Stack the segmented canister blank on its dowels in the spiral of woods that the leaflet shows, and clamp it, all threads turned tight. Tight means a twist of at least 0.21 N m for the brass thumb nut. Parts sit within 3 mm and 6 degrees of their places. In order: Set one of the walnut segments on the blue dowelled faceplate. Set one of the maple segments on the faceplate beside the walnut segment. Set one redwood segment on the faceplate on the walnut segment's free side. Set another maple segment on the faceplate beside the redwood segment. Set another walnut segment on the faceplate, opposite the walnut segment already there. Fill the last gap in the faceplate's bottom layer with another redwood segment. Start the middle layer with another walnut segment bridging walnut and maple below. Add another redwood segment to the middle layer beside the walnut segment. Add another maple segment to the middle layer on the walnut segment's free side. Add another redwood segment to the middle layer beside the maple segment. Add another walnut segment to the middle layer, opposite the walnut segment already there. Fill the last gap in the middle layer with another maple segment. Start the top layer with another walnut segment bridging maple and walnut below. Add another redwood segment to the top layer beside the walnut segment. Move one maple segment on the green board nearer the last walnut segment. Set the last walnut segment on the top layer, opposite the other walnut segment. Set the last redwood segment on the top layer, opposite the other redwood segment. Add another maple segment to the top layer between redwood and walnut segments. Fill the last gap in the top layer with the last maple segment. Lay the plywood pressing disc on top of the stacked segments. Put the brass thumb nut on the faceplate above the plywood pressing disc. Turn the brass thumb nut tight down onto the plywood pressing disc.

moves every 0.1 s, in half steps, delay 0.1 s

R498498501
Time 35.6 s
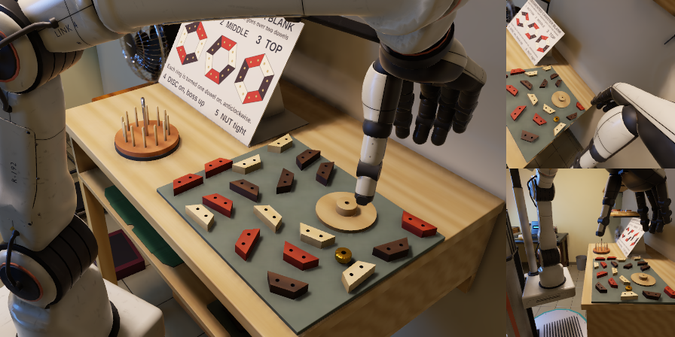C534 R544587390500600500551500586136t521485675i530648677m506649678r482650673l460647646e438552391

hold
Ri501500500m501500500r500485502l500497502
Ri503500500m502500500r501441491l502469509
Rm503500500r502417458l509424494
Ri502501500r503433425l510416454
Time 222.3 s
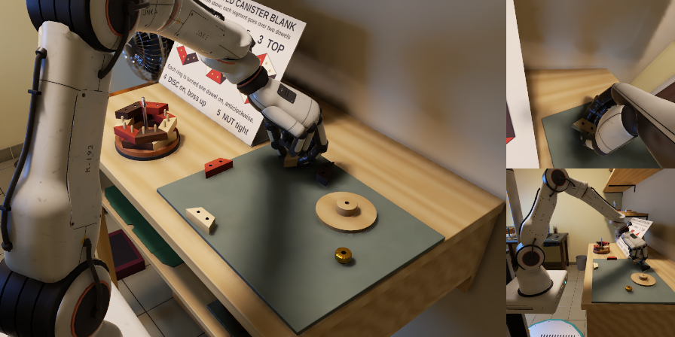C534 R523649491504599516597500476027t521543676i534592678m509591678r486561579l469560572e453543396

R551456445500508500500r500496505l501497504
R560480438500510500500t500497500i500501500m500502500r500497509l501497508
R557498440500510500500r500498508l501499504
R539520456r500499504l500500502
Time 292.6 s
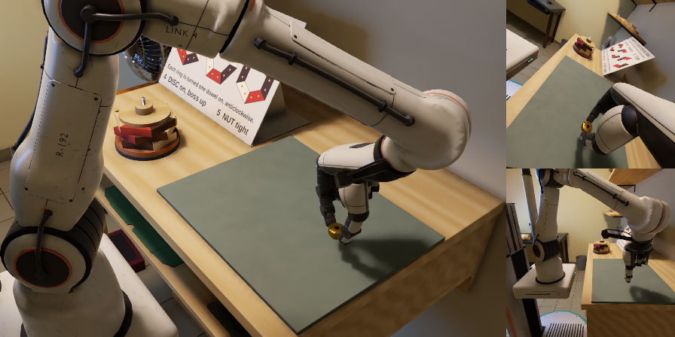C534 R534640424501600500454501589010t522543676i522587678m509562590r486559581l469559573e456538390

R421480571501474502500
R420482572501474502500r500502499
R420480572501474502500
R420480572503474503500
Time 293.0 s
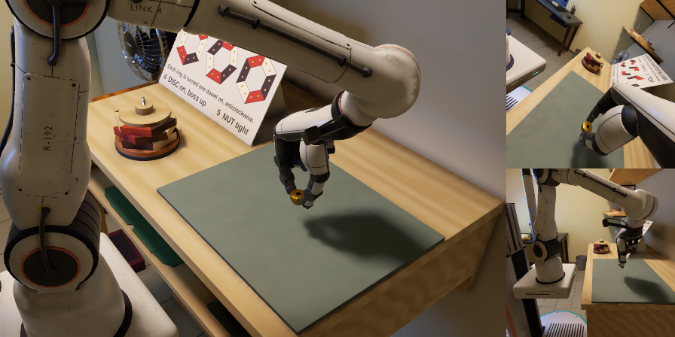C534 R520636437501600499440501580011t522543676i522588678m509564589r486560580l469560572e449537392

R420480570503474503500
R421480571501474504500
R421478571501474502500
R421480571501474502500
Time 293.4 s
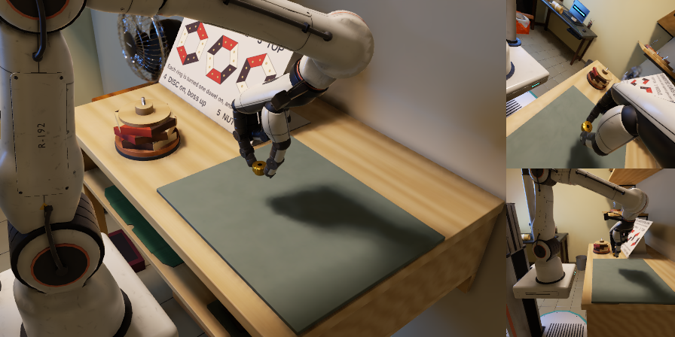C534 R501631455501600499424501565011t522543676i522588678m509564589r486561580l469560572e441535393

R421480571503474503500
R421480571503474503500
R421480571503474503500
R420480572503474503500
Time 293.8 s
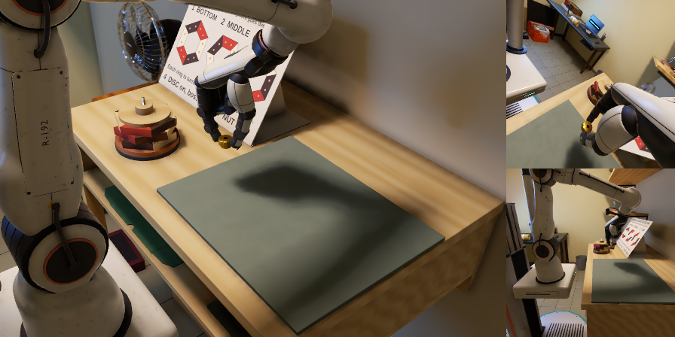C534 R484627471501600499412501548011t522543676i522588678m509564589r486561580l469560572e440535395

R421480574503474503500
R421480571503474503500
R421482571503474503500
R421484571503474503500
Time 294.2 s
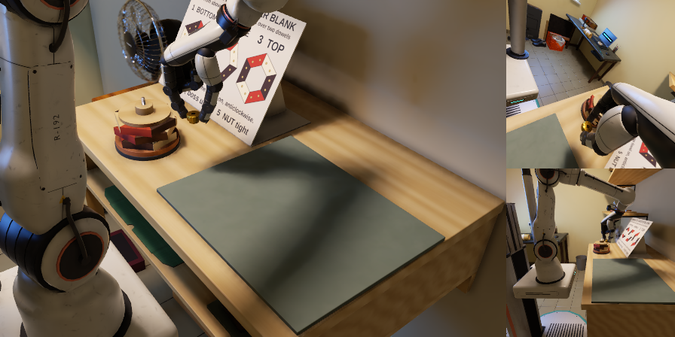C534 R469623484501600499405501532011t522543676i522588678m509564589r486561580l469560572e441536399

R420490572503474503500
R421494571503474503500
R426498567503476503500
R433500561503478503500
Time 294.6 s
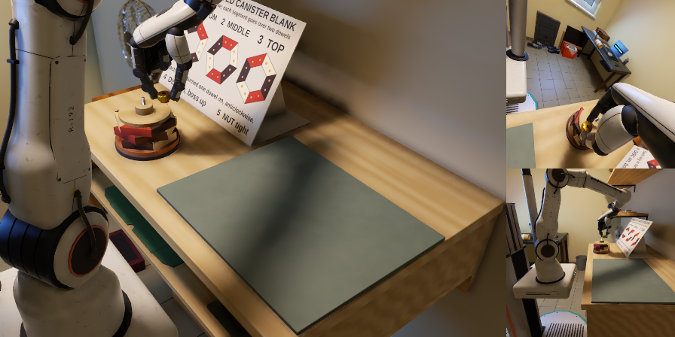C534 R450621502500600499401500510011t522543676i522588678m509564589r486561580l469560572e443539413

R447500546504484502500
R459498533503488500500
R478498517
R494500505503498503500
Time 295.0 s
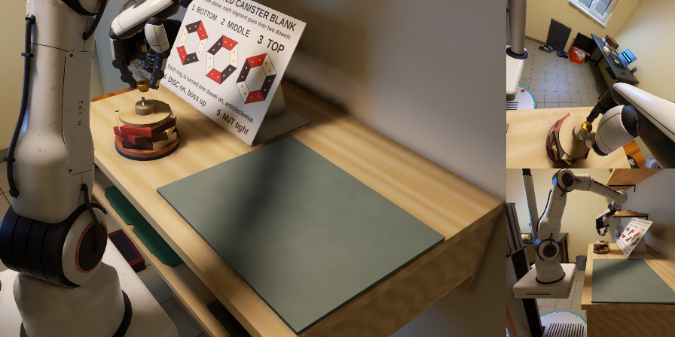C534 R439621512501600499400501498011t522543676i522588678m509564589r486561580l469560572e442542420

hold
R502498499501500502500
hold
hold
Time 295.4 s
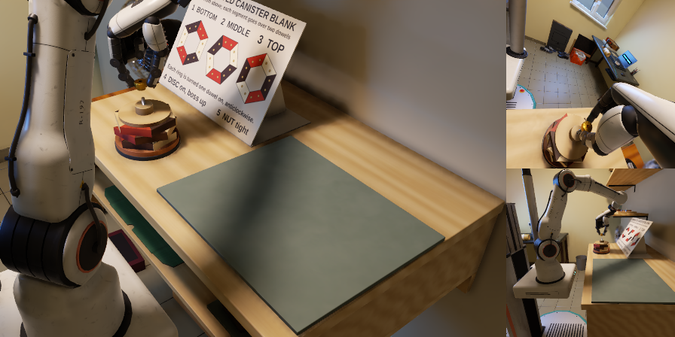C534 R439621512500600500400500498011t522543676i522588678m509564589r486561580l469560572e443542421

R500502497
R500506497
R500506497
R500506497
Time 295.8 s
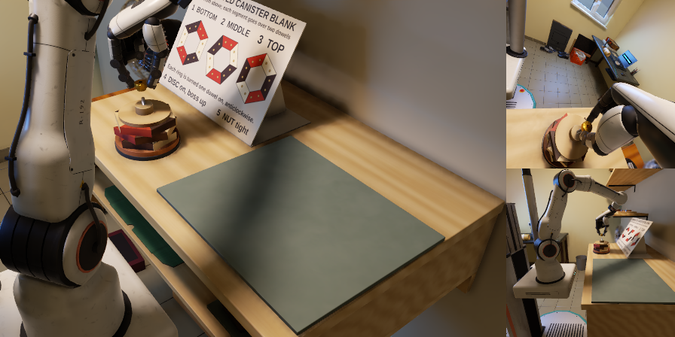C534 R439622512500600500400500498011t522543676i522588678m509564589r486561580l469560572e443542421

R500506497497500500500
R500508497
R502508499
R500506497
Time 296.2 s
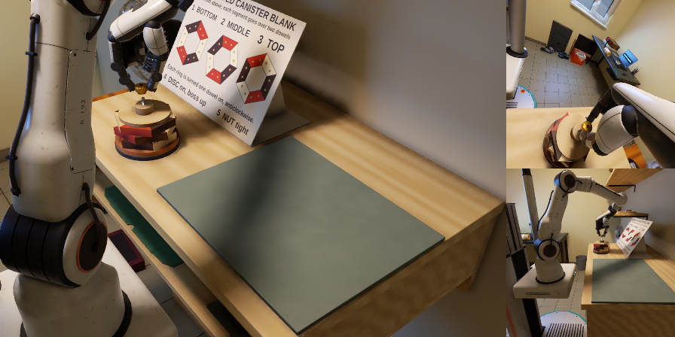C534 R439624512500600499400500498011t522543676i522588678m509564589r486561580l469560572e443542422

R500506497
R500506497t500508498i502490497
R502508499
R502508499
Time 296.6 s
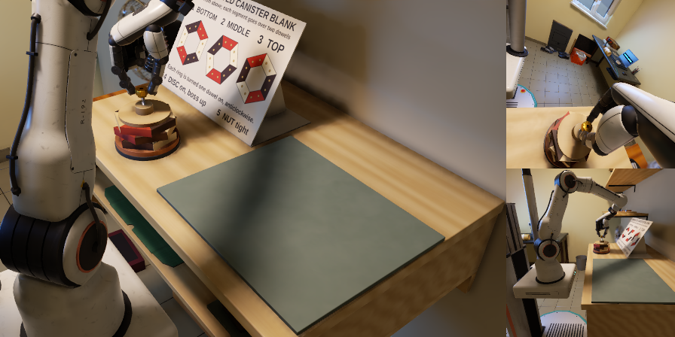C534 R439626512500600499400500498011t522543676i522587678m509564589r486561580l469560572e443542422

R500506497
R500506497500500500500
R499508498
R499508498
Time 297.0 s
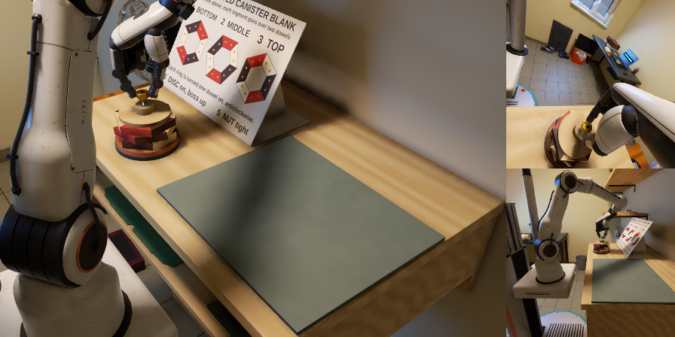C534 R439628512500600499400500498011t522543676i522587678m509564589r486561580l469560572e443543423

R500504497
R500502497
R499502498
R499502498
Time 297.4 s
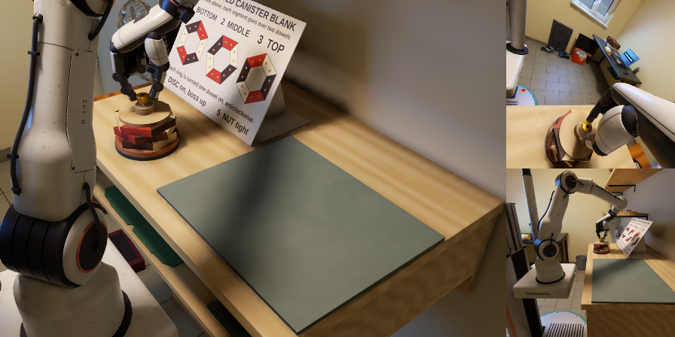C534 R439629512500600498400500498011t522543676i523587678m509564589r486561580l469560572e443543423

R500498497
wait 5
Rt501510497i501490497m500500501r500500501
R500498500t500501499i500500499m500500502r500499502l500499502
Rt500495500i500505500m500499503r500499503l500499503
Rt495496500i504504500m500499504r500499503
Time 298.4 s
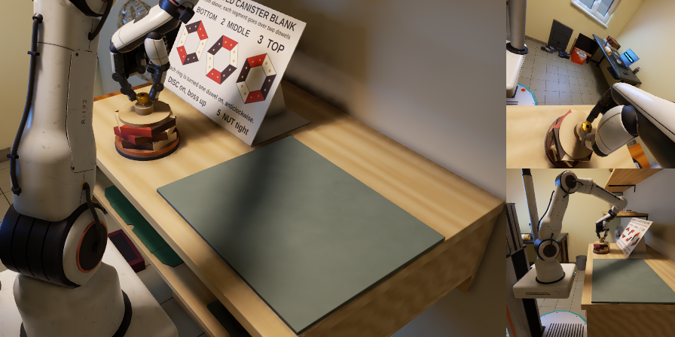C534 R439629512500600498400500498014t522541676i523588677m509563591r486560582l468559574e443543423

Rt489499500i511500500m500500504r500500503l501500502
Rt484505500i516495500l501500502
Rt484509500i514492500m500500502r500500502
Rt492509500i507492500m500500502r500499502l501499502
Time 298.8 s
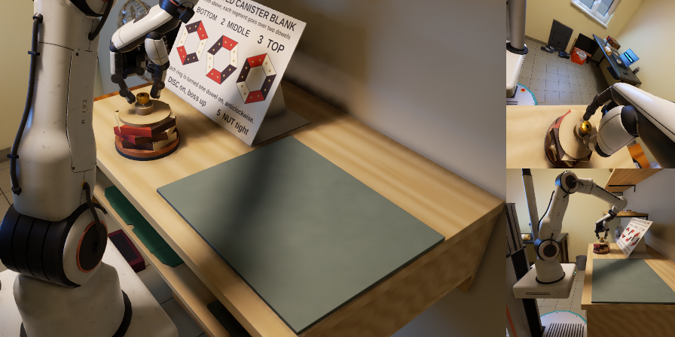C534 R439629512500600499400500498010t505543676i540586677m509563595r486560585l469558577e443543423

Rt501510500i499491499
Rt508511499i494489497m500500502r500500501
Rt509510499i494489497r500500501l500500501
Rt509505500i495492498
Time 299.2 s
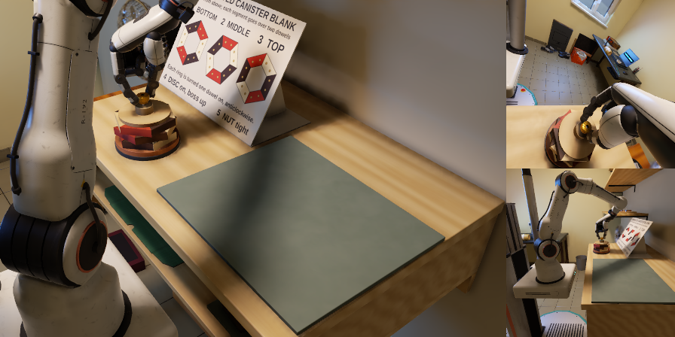C534 R439629512500600498400500498000t506552676i539580677m509563597r486559587l469557578e443543423

Ri494492497r500500501
Rt511503499i493493497
Rt512504498i492493496m500500501
Rt513505498i492492496
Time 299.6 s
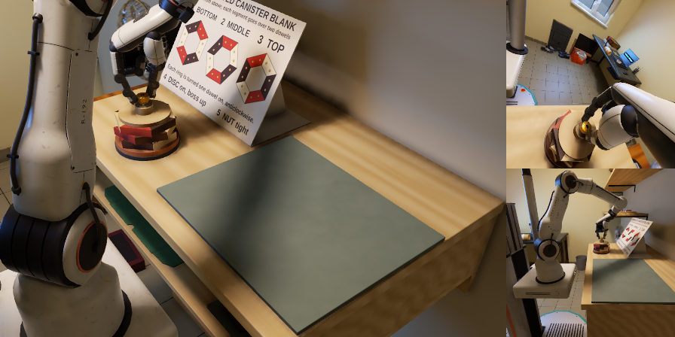C534 R439629512500600498400500498004t510548677i534583678m509563598r486559588l469558579e443543423

Rt513507497i492492496
Rt512508497i493491496
Rt511510497l501500501
Rt509511497i499490497r500500501
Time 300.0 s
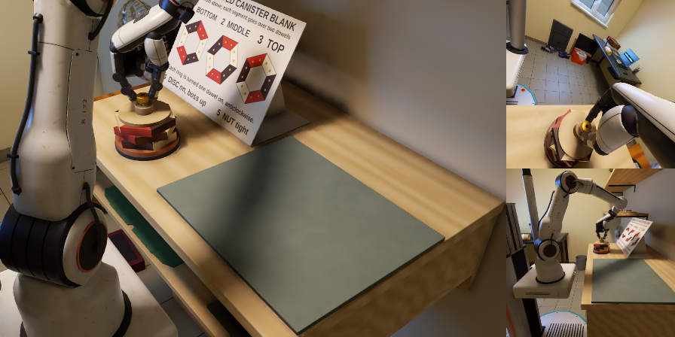C534 R439629513500600499400500498010t519544676i524586677m509563599r486559588l469558579e443543423

Rt504497500i499503500
Rt503495500i499505500
Rt500495500i500505500
Rt492498500i507502500
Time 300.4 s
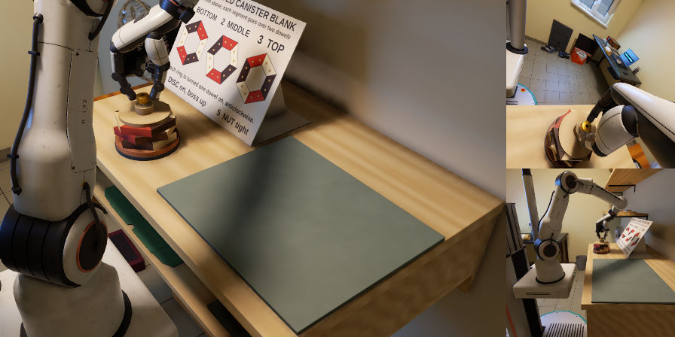C534 R439629512500600499400500498015t524540677i522589677m509563599r486559588l470557580e443543423

Rt484503500i515497500
Rt481508500i517492500
Rt487510500i511491500
Rt498510499i503491499
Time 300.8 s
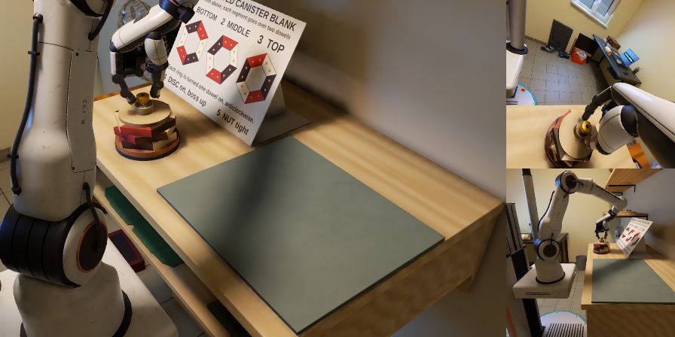C534 R439629512500600499400500498007t503545677i541584678m509563599r486559588l470557580e443543423

Rt506511499i496489498
Rt509511499i493488497
Rt509505500i494491498
Ri495492497
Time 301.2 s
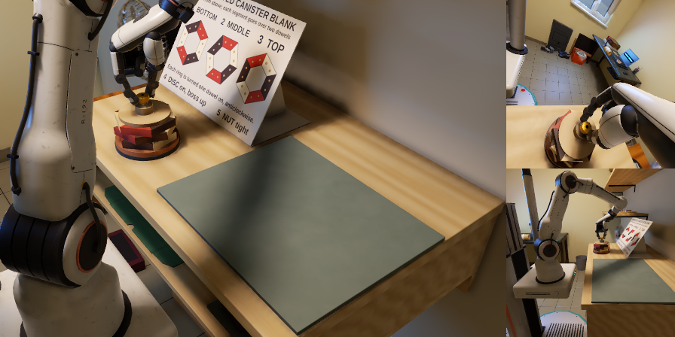C534 R439629512500600498400500498000t506552677i539580678m509563599r486559589l470557580e443543423

Rt510504499i494493496
Rt511504498i493493496
Rt513505498i492493496
Rt513506497i492492496
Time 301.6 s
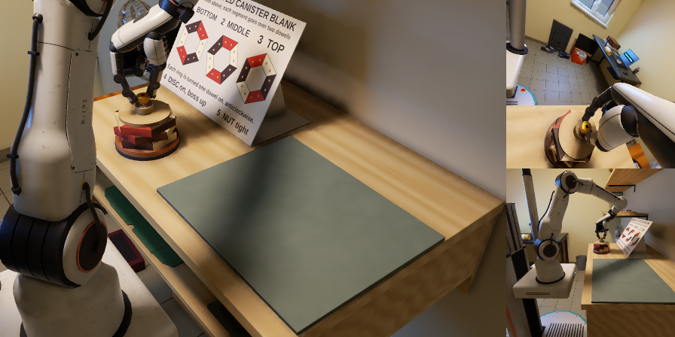C534 R439629512500600498400500498005t511547676i533584678m509563599r486559588l470557580e443543423

Rt513507497i492491496
Rt512509497i494490496
Rt510511497i497489497
Rt504499500i498501500
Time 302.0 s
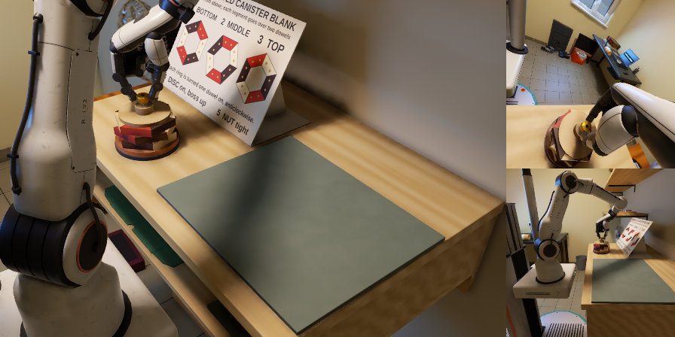C534 R439629513500600499400500498010t521543676i523586677m509563599r486559589l470557580e443543423

Rt502496500i499504500
Rt501495500i499505500
R499498496t495497500i504503500
Rt487501500i512499500
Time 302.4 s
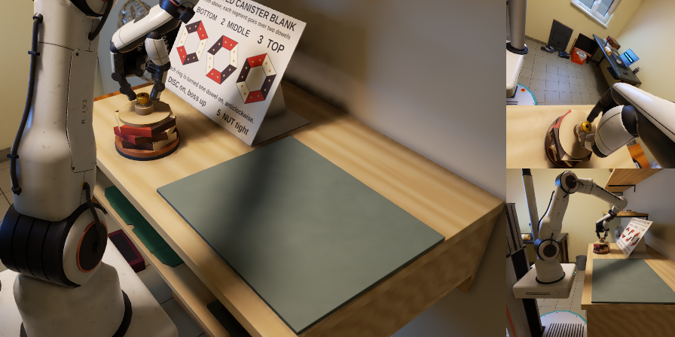C534 R439629512500600499400500498017t523539676i522590677m510563599r486559589l470557580e443543423

Rt481507500i517494500
Rt484509500i515491500
Rt493510499i506491499
Rt503510499i498490498
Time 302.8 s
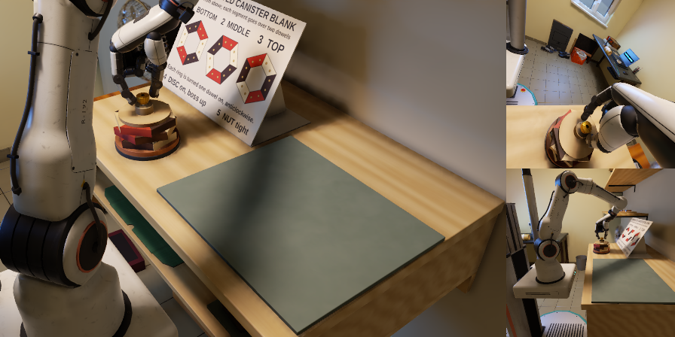C534 R439629512500600499400500498006t503545677i541583678m509563599r486559588l470557580e443543423

Rt509511499i494489497
Rt510506500i494491498
hold
Rt509504499i494493497
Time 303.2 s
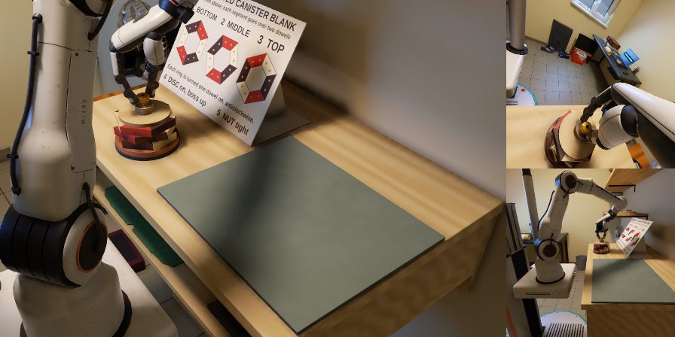C534 R439629512500600499400500498000t507551676i539580678m509563599r486559589l470557580e443543423

Rt510505498i493493496
Rt511505498i492493496
Rt513506498i492493496
Rt513508497i492492496
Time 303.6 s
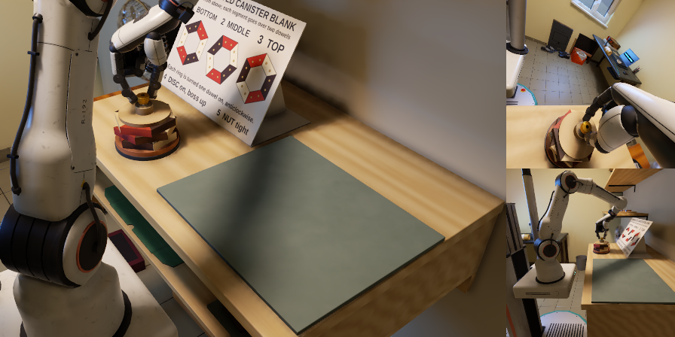C534 R439629512500600498400500498006t512546676i532584678m509563599r486559589l470557580e443543423

Rt512509497i493491496
Rt510511497i496490497
Rt505499500i497501500
Rt503497500i499503501
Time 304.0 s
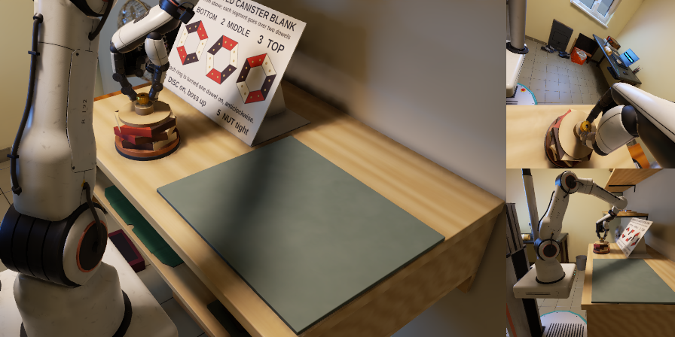C534 R439630513500600499400500498010t521543676i522586677m509563599r486559589l470557580e443543423

R499498496t503495500i500505500
Rt499496500i502504500
Rt490499500i509501500
Rt482505500i515496500
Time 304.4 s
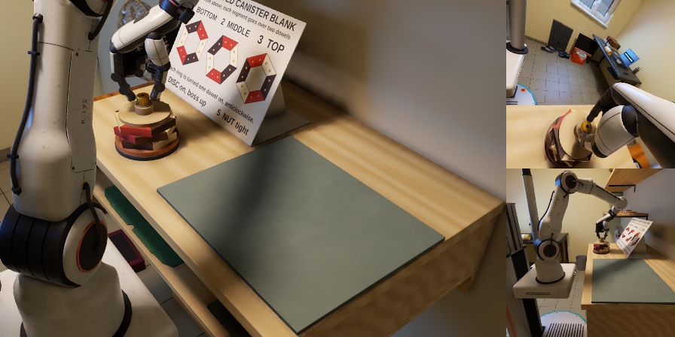C534 R439629512500600499400500498018t520538677i526591678m509563599r486559589l470557580e443543423

Rt482509500i517491500
Rt490510500i510491500
Rt500510499i501491498
Rt507511499i495489497
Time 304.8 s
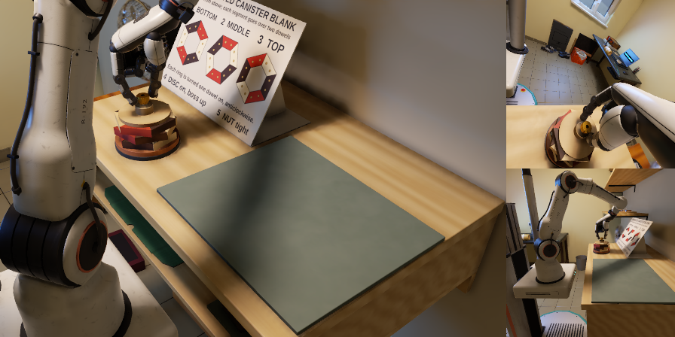C534 R439629512500600499400500498003t503548677i542582678m509563599r486559589l470557580e443543423

Rt508510499i493489497
Rt508505500i494492498
Rt509505499i494493497
Rt511504499i494493497
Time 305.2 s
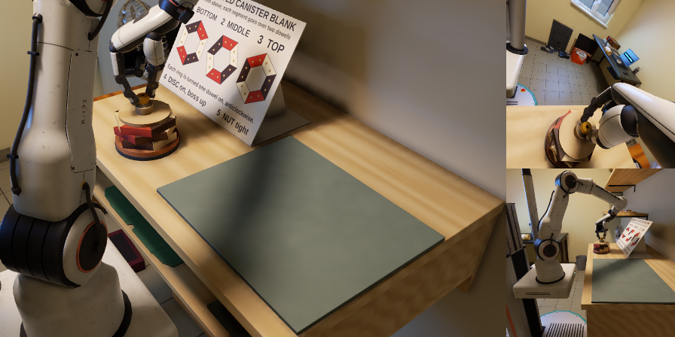C534 R439629512500600498400500498000t506551677i538580678m509563599r486559589l470557580e443543423

Rt512505498i493493496
Rt513506498i492493496
Rt513507497i492492496
Rt513508497i493491496
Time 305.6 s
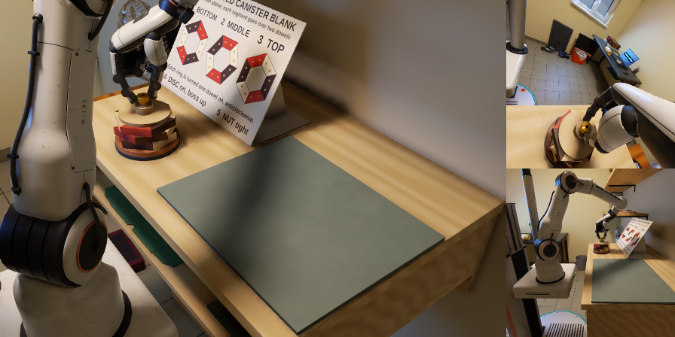C534 R439630513500600499400500498008t515545677i529585678m509563599r486559589l470557580e443543423

Rt511510497i495490497
Rt509511497
Rt504498500i498502500
Rt503495500i499505500
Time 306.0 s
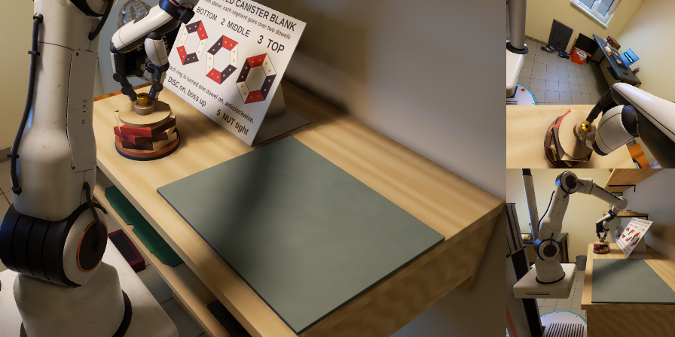C534 R439630513500600499400500498010t522543677i522586678m509563599r486559589l470557580e443543423

Rt501495500
Rt494498500i506503500
Rt485503500i513498500
Rt481508500i517493500
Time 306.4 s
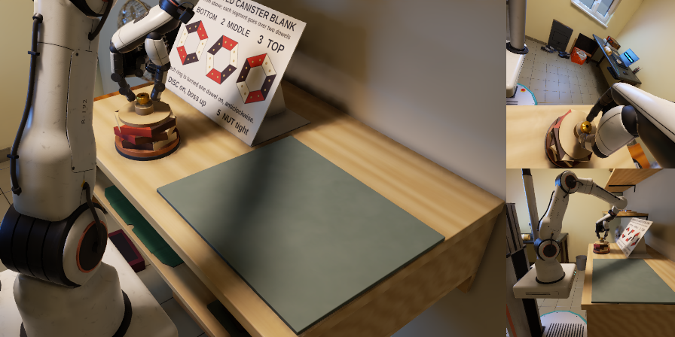C534 R439629512500600499400500498016t516539677i529590678m509563599r486559589l470557580e443543423

Rt486510500i513491500
Rt495509499i504491499
Rt504510499i497490498
Rt509511499i494489497
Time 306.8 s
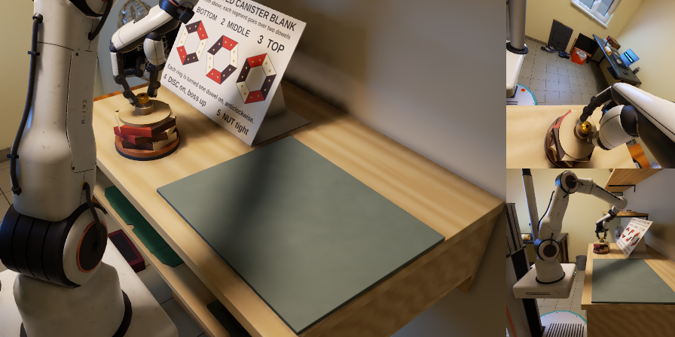C534 R439629512500600498400500498000t504551676i540580677m509563599r486559589l470557580e443543423

Rt509506500i494492498
Rt509505499
Rt510504499i494493497
Rt511504498i494493496
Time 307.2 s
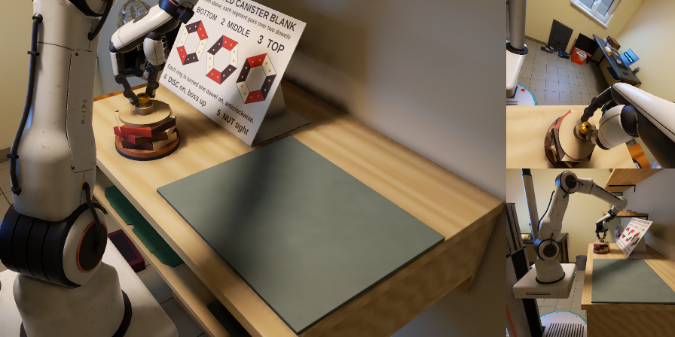C534 R439629512500600499400500498000t507550676i538581678m509563599r486559589l470557580e443543423

Rt512505498i492493496
Rt513506498i492493496
Rt513508498i492492497
Rt512509497i494490496
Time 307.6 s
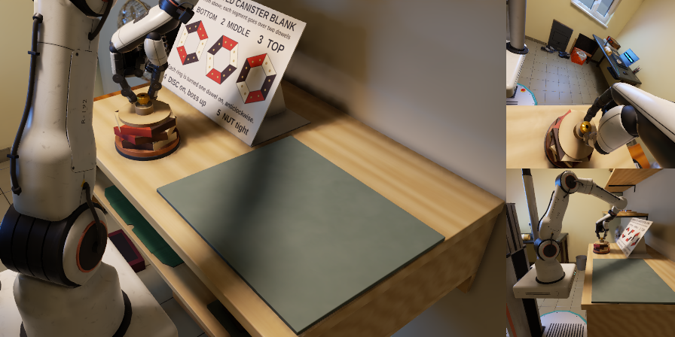C534 R439630513500600499400500498009t516544677i527585678m509563599r486559589l470557580e443543423

Rt511510497i497490497
Rt506499500i498501500
Rt503496500i499504500
Rt502496500i499505500
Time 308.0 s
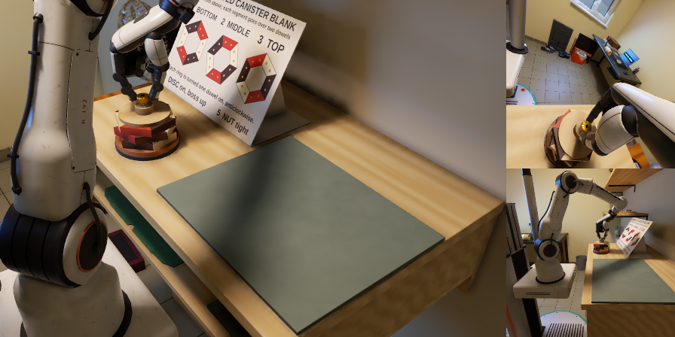C534 R439630513500600499400500498012t523542677i522587678m509563599r486559589l470557580e443543423

Rt497497500i503503500
R500500497t488500500i510500500
Rt481506500i516495500
Rt483509500i516492500
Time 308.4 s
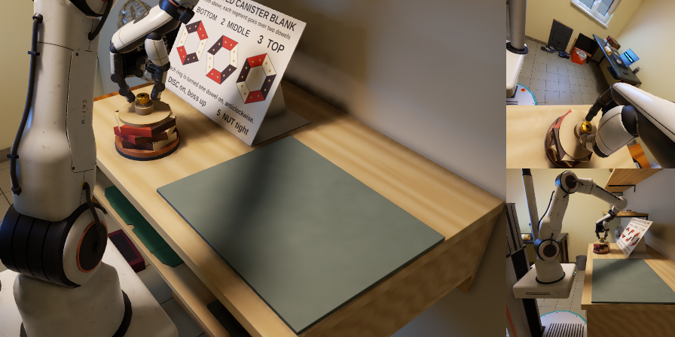C534 R439630512500600499400500498015t511540677i533589678m509563599r486559589l470557580e443543423

Rt491510499i508491499
Rt502510499i500490498
Rt508511499i494489497
Rt509510499i494489497
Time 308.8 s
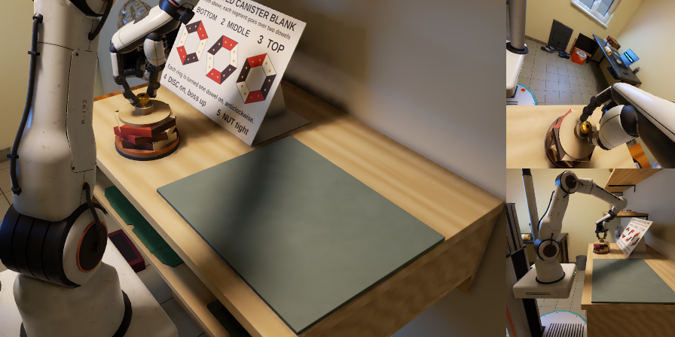C534 R439630512500600498400500498000t505552676i540580677m509563599r486559589l470557580e443543423

Rt508505500i494492498
Rt509504499i494493497
Rt511504499i493493497
Rt512504498i493493496
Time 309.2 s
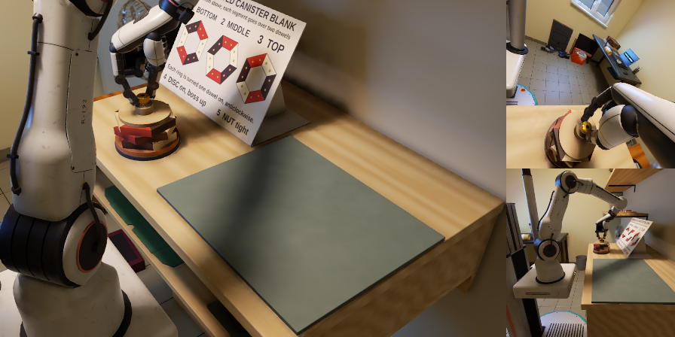C534 R439630512500600498400500498001t508550677i537581678m509563599r486559589l470557580e443543423

Rt513505498i492493496
Rt513507497i492492496
Rt512509497i493491496
Rt510511497i495490497
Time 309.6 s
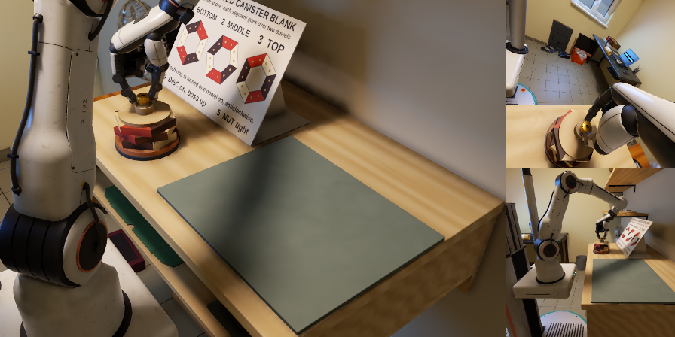C534 R439630512500600499400500498009t517544677i527586678m509563599r486559589l470557580e443543423

Rt508511497
Rt503498500i498503500
Rt502495500i499505500
Rt500495500i501505500
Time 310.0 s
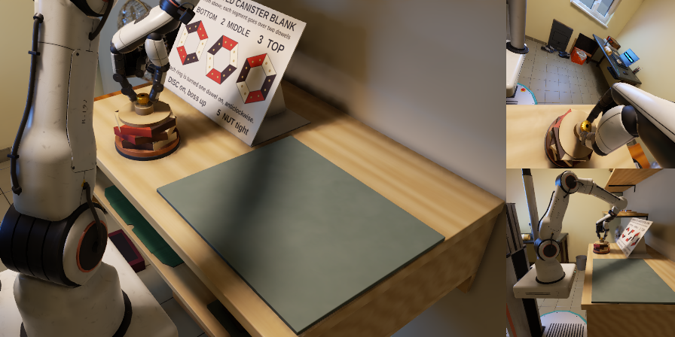C534 R439630512500600499400500498014t523541677i522588677m510563599r486559589l470557580e443543423

Rt492498500i507502500
Rt484504500i515497500
Rt481509500i517492500
Rt488510500i512491500
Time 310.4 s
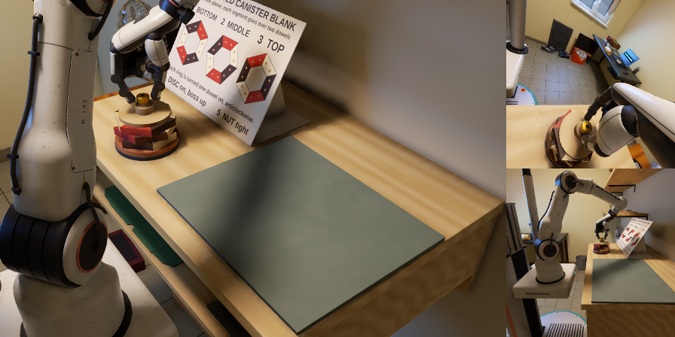C534 R439630512500600499400500498014t511541677i534589678m509563599r486559589l470557580e443543423

Rt498510499i503491499
Rt506510499i496490498
Rt509510499i493489497
Rt509505500i494492498
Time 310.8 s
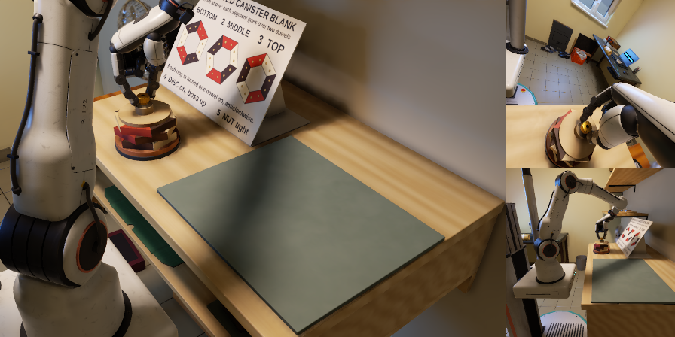C534 R439630512500600498400500498000t506552676i540579677m509563599r486559589l470557580e443543423

hold
Rt510504499i494493497
Rt511505498i493493496
Rt512505498i492493496
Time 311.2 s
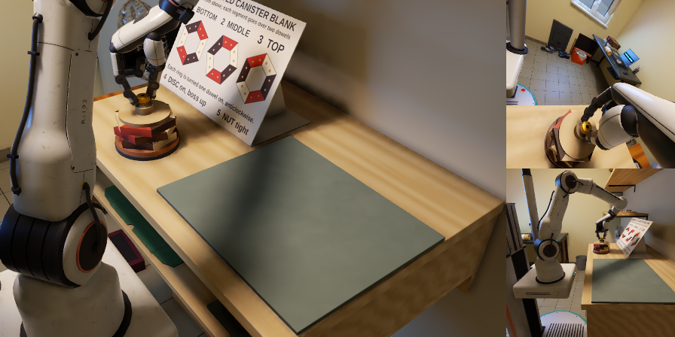C534 R439630512500600498400500498004t509548677i535582678m509563599r486559589l470557580e443543423

Rt513507497i492492496
Rt513508497i492491496
Rt512510497i494490497
Rt510511497i497490497
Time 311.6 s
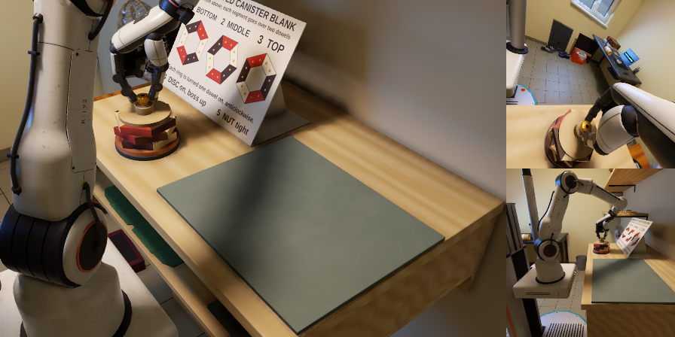C534 R439630513500600499400500498010t520543677i524586678m509563599r486559589l470557580e443543423

Rt504499500i498502500
Rt503496500i499505500
Rt501495500
Rt495497500i504503500
